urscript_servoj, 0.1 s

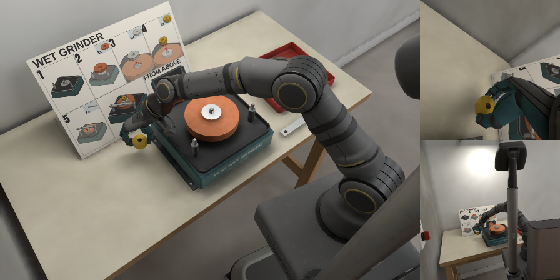R joints -27 45 14 79 22 28 -52, 478 389 61, 0 -1 -100, 37 93 -1, 35, tips 13 15 104, 20 62 105, 5 62 105. Torso joints 503. Base. Camera -126 464 881, 52 -25 -81, -42 -91 2
servoj([-0.4630, 0.7779, 0.2442, 1.3817, 0.3855, 0.4859, -0.9004])
rq_move(146)
set_thumb([0.013, 0.015, 0.104])
set_index([0.020, 0.062, 0.105])
set_middle([0.005, 0.062, 0.105])
set_torso([0.503])
set_base([0.000, 0.000, 0.0000])

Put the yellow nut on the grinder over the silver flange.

servoj([-0.4603, 0.7790, 0.2479, 1.3794, 0.3842, 0.4914, -0.9078])
rq_move(195)
set_thumb([0.015, 0.032, 0.101])
set_index([0.019, 0.054, 0.104])
set_middle([0.005, 0.056, 0.103])
